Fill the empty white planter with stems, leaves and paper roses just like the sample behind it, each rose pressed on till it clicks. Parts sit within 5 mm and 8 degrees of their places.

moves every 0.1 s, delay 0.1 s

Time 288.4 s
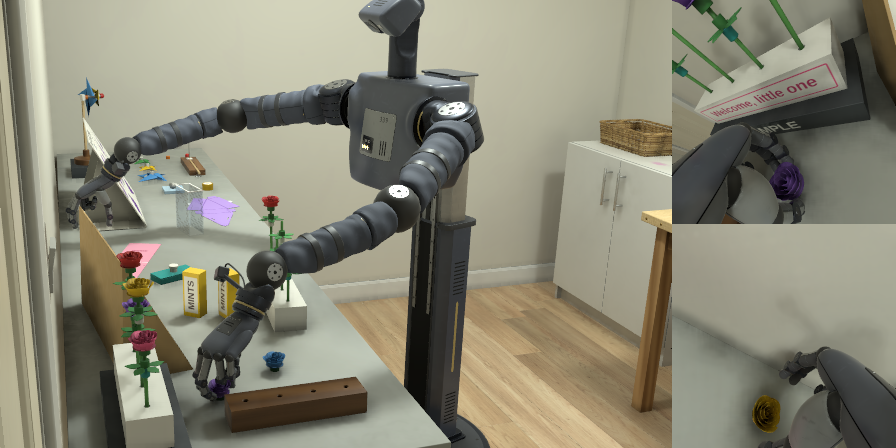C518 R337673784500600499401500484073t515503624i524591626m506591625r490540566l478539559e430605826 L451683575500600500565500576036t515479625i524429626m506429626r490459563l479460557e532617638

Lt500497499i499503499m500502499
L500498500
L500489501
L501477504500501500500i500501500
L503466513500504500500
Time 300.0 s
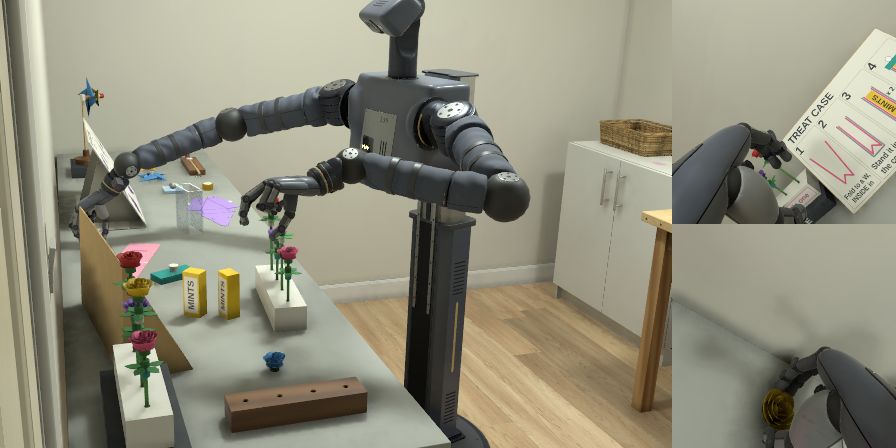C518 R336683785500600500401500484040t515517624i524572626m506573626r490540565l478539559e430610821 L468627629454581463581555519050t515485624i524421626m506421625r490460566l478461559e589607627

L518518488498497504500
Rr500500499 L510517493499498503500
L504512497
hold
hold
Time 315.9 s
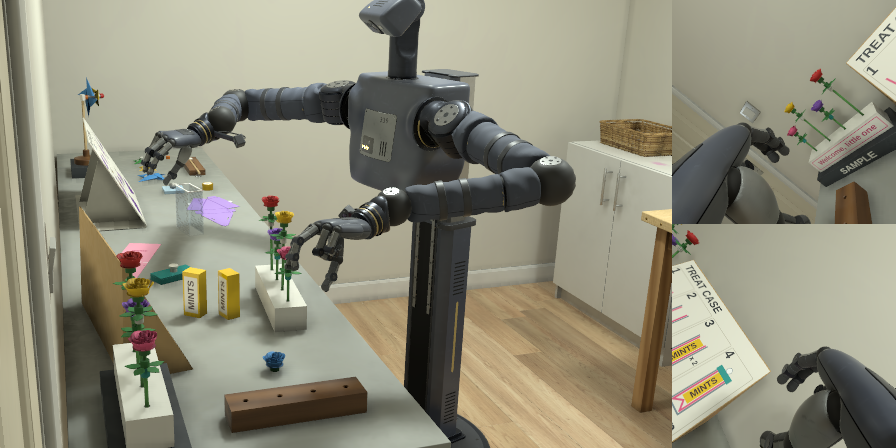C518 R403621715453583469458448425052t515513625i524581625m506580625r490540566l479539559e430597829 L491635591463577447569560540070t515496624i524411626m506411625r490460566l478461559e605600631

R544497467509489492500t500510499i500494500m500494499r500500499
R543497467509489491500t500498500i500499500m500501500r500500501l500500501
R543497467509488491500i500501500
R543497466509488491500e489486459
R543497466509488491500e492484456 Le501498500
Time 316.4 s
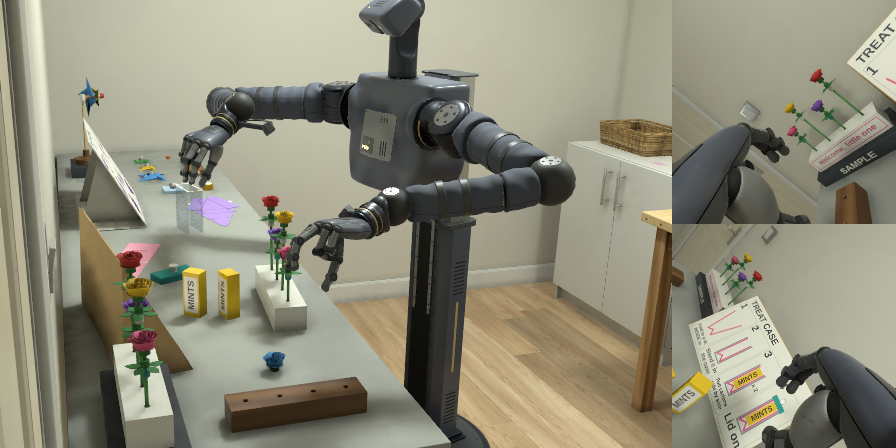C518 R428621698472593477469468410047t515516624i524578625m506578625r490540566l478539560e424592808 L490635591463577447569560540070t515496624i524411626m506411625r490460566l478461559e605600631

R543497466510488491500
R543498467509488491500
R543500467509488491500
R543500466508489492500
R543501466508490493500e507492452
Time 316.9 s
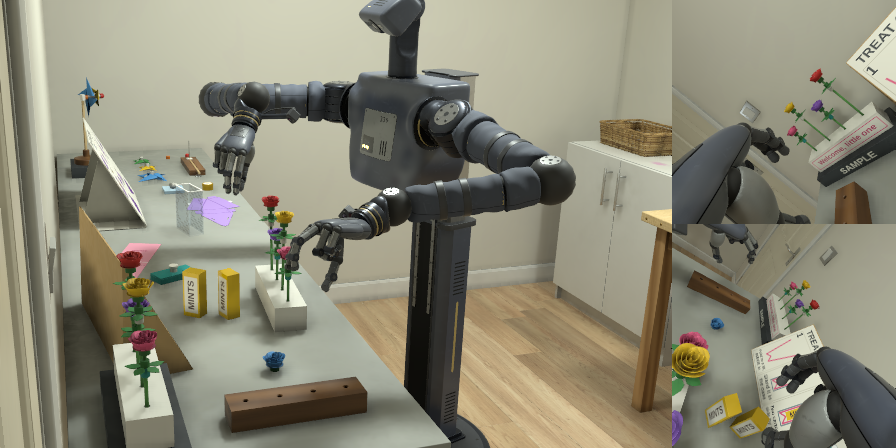C518 R453620682490599490487489401048t515515624i524579625m506578625r490540566l478539560e425587782 L490635591463577447569560540070t515496624i524411626m506411625r490460566l478461559e605600631

R543502467507491493500
R541503468505493494500
R533507475504495496500
R522510484502497498500
R510511493501498499500
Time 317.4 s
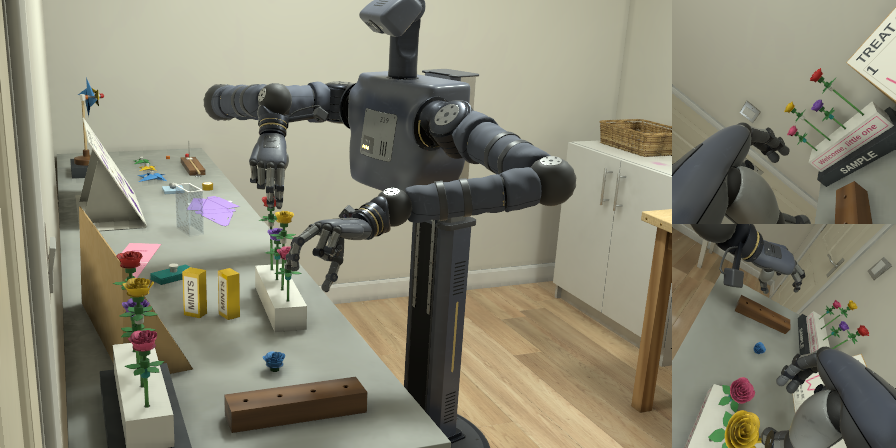C518 R473623668499600500498500400048t515515624i524579625m506578625r490540566l478539560e431586761 L491635590463577447569560540070t515496624i524411626m506411625r490460566l478461559e605600631

R503511499
R500509501
R500507500
R500505500
R500505500
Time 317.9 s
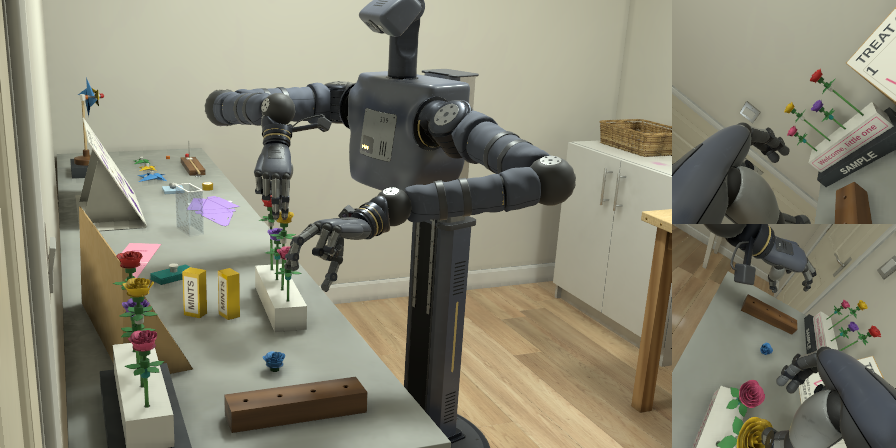C518 R474628668500600500499500400048t515515624i524579625m506578625r490540566l478539560e432589761 L491635591463577447569560540070t515496624i524411626m506411625r490460566l478461559e605600631

R498503499
R496502498
R495502497
R495502497
Rt499499500
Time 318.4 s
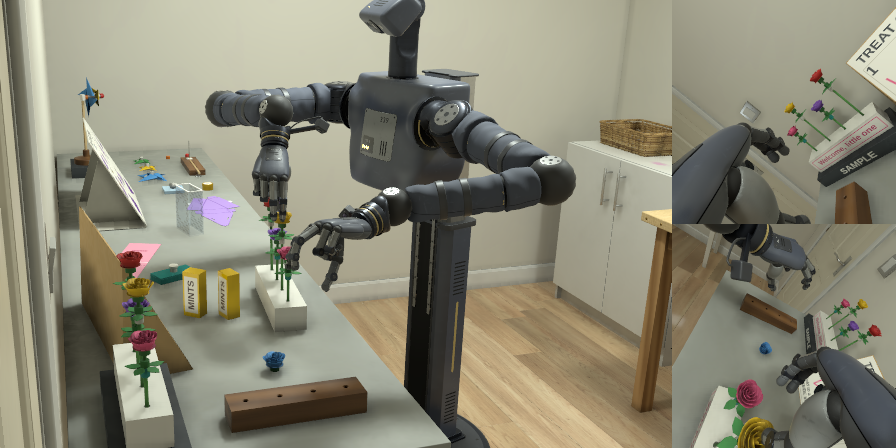C518 R472628667500600500499500400048t515515624i524579625m506578625r490540566l478539560e432589760 L491635591463577447569560540070t515496624i524411626m506411625r490460566l478461559e605600631

R499501500
R500500500
R500498500
R500496500
R500494500t500501500
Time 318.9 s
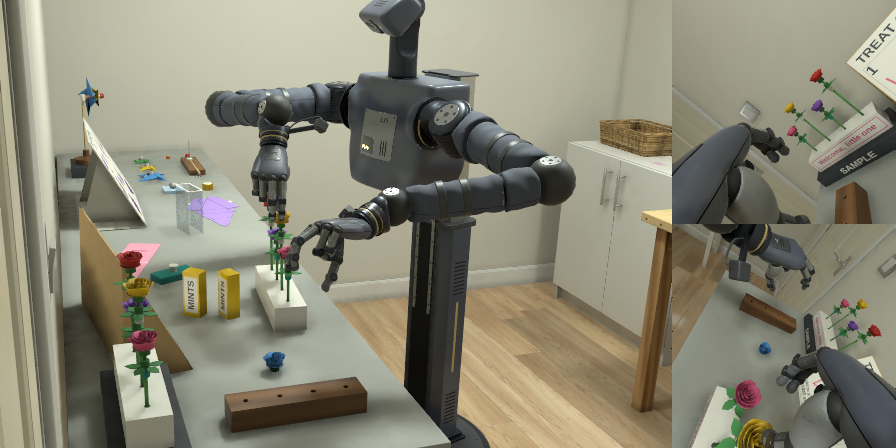C518 R472627666500600500499500400049t515514624i524579625m506578625r490540566l478539560e432589760 L491635591463577447569560540070t515496624i524411626m506411625r490460566l478461559e605600631

hold
hold
hold
hold
hold
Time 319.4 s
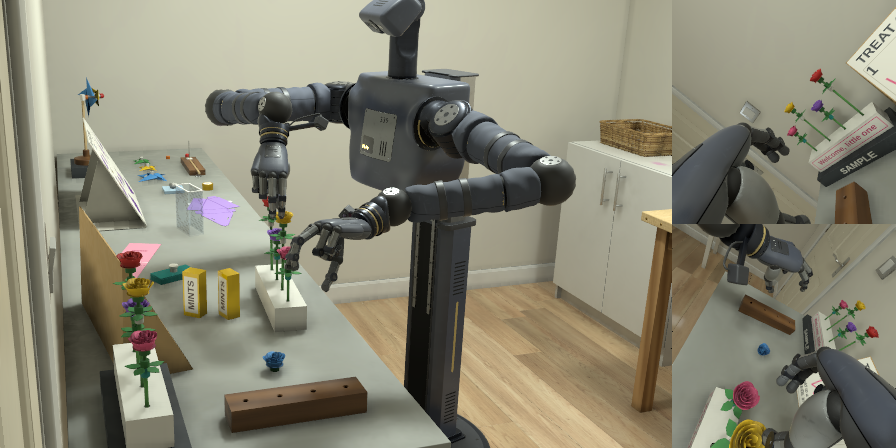C518 R472626666500600500499500400049t515515624i524579625m506578625r490540566l478539560e432588760 L491635591463577447569560540070t515496624i524411626m506411625r490460566l478461559e605600631

hold
hold
hold
hold
hold
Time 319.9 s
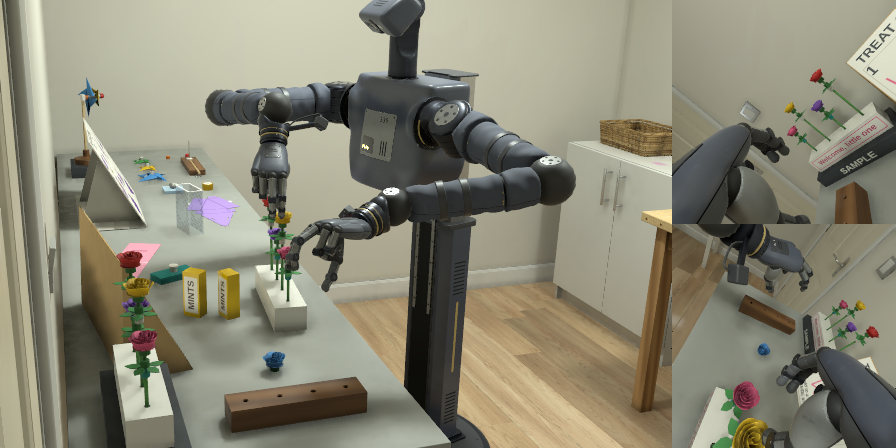C518 R472626666500600500499500400049t515515624i524579625m506578625r490540566l478539560e432588760 L491635591463577447569560540070t515496624i524411626m506411625r490460566l478461559e605600631

hold
hold
R496493504499501500500t500496500i500504500m500505500e498493505
R490487508498502501500t500489500i500510500m500511500
R479485517497504502500
R469487525496505504500i500506500
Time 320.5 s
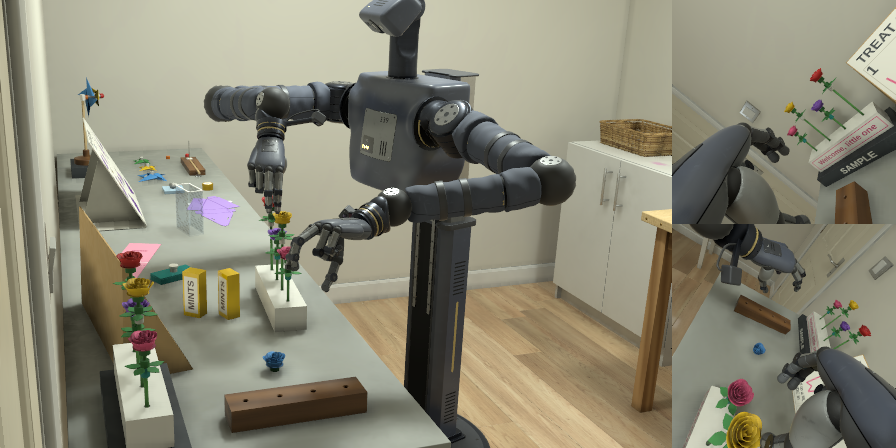C518 R467622670498600498496498400066t515506624i524587625m506588625r490540566l478539560e430586765 L491635591463577447569560540070t515496624i524411626m506411625r490460566l478461559e605600631

R463489530495507505500
R461492532494508506500
R460495533493509507500
R460496533492510507500e495501547
R460497533492510507500
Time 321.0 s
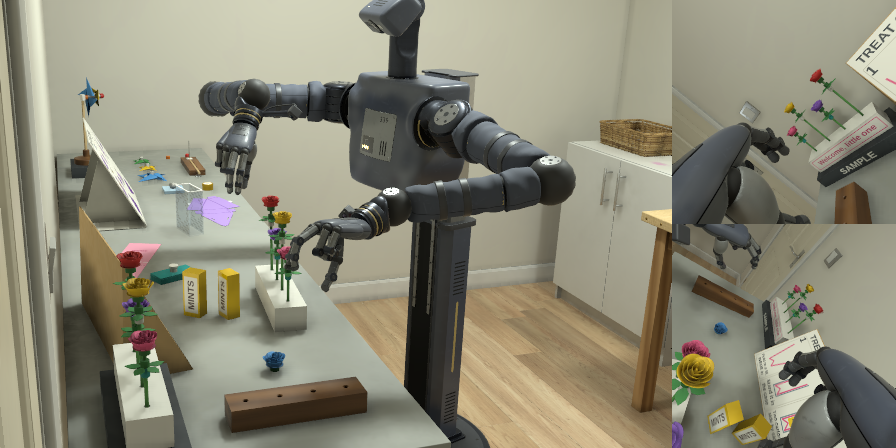C518 R445618685486598486482484403070t515504624i524589625m506589625r490540566l478539560e424587789 L491635591463577447569560540070t515496624i524411626m506411625r490460566l478461559e605600631

R460498533492510508500
R461500532492511509500
R461500532491512509500
R460500532491511508500
R460501532492511508500
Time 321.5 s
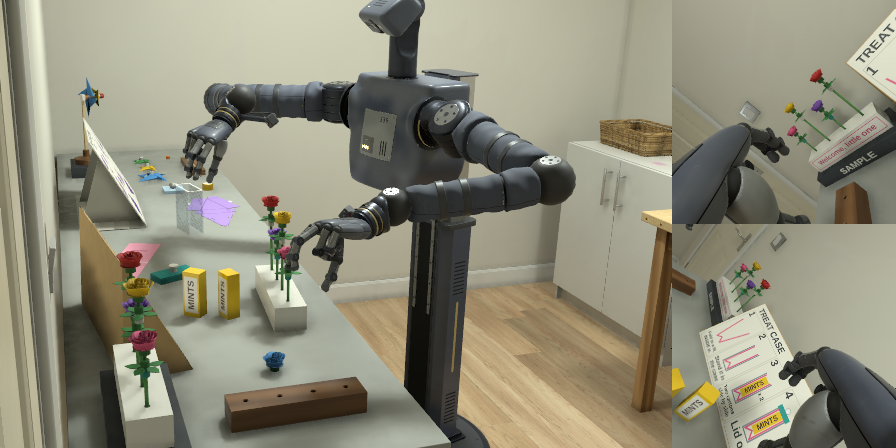C518 R422617701468591474467464413070t515504624i524589625m506589625r490540566l478539560e425592813 L491635591463577447569560540070t515496624i524411626m506411625r490460566l478461559e605600631

R460502532492511508500e511506537
R461503532492510508500 Le501499500
R461503532492510507500
R461504532493509507500
R460507532494508506500
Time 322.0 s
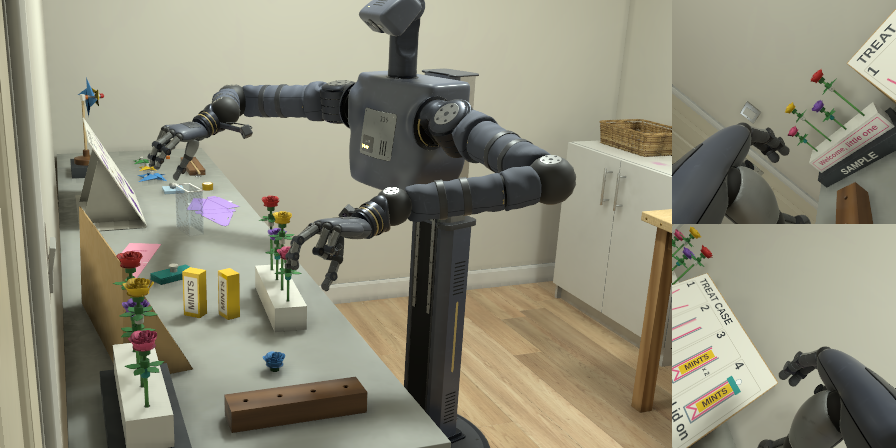C518 R400618717452582469457447427070t515504624i524589625m506589625r490540566l478539560e431595832 L491635591463577447569560540070t515496624i524411626m506411625r490460566l478461559e605599631

R462507529495507505500
R471510522496505503500
R481510515497503503500
R490506507
R497502502
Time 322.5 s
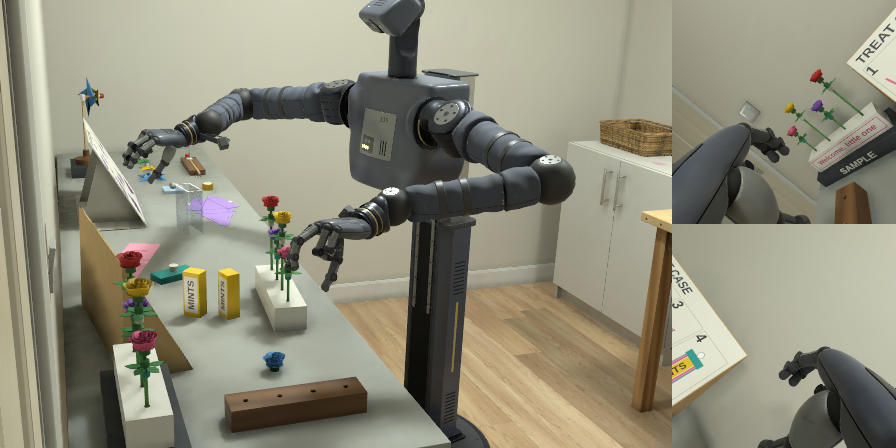C518 R385622727445577467455439434070t515504624i524589625m506589625r490540566l478539560e435598839 L490635591463577447569560540070t515496624i524411626m506411625r490460566l478461559e605599631

hold
hold
hold
hold
hold
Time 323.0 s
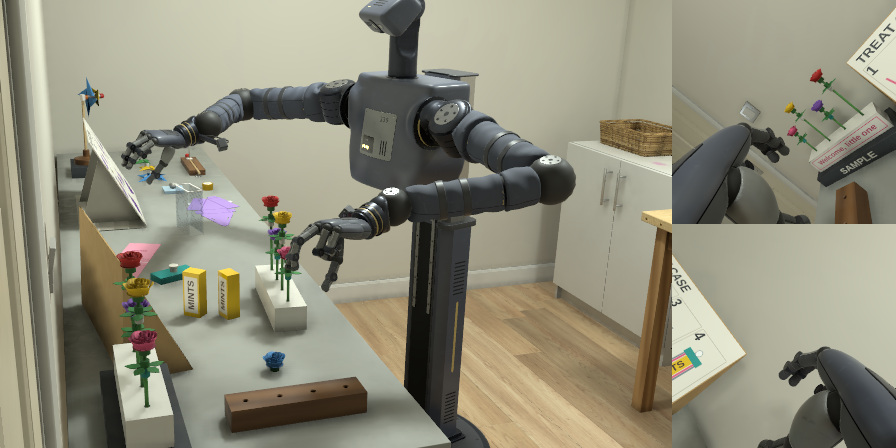C518 R385623727444576467455439434070t515504624i524589625m506589625r490540566l478539560e435598839 L491635591463577447569560540070t515496624i524411626m506411625r490460566l478461559e605599631

hold
hold
hold
hold
hold
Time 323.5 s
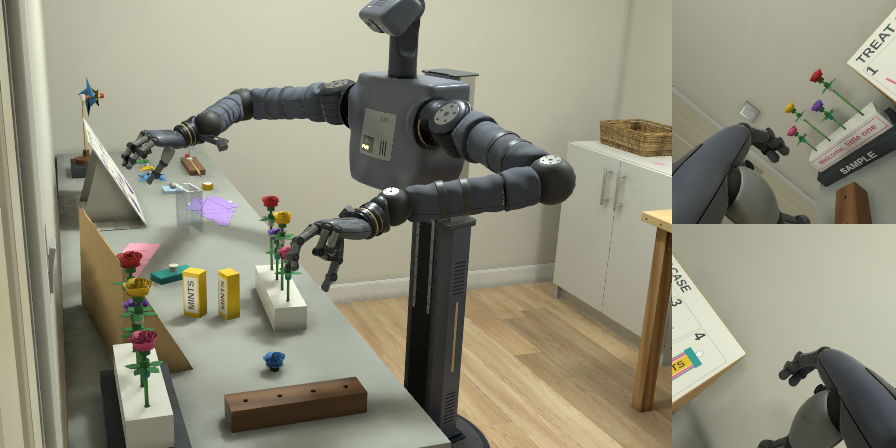C518 R385623727444576467455439434070t515504624i524589625m506589625r490540566l478539560e435598839 L491635591463577447569560540070t515496624i524411626m506411625r490460566l478461559e605599631

done
